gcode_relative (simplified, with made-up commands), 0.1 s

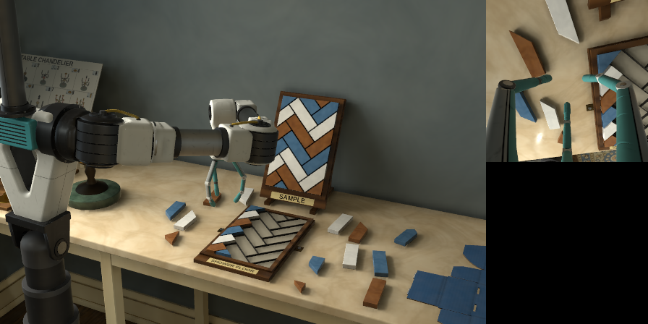R 581 -204 55, -1 0 -100, -64 -77 0, 73, tips 0 -43 200, 37 22 199, -37 22 199. Base. Camera -964 -1072 916, 82 42 -38, 46 -89 0

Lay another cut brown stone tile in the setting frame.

G91 G1 X12.7 Y12.1 Z-3.1 A0.2 B-0.3 C8.5 S73.7
